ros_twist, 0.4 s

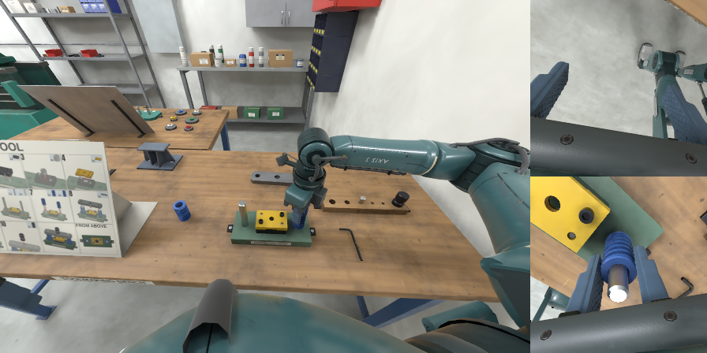R 374 -174 84, 0 -1 -100, 63 -78 0, 31. L 272 389 134, 0 0 -100, 0 -100 0, 97. Base. Head -13 41. Camera 112 -18 475, 73 -16 -66, -22 -98 0

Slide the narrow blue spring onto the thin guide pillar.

right_twist: {linear: {x: 0.000, y: 0.001, z: -0.015}, angular: {x: 0.00, y: 0.00, z: 0.00}}
right_gripper: {position: 0.043}
left_twist: {linear: {x: 0.000, y: 0.000, z: 0.000}, angular: {x: 0.00, y: 0.00, z: 0.00}}
left_gripper: {position: 0.097}
cmd_vel: {linear: {x: 0.000, y: 0.000}, angular: {z: 0.000}}
head: {pan: 0.00, tilt: 0.00}
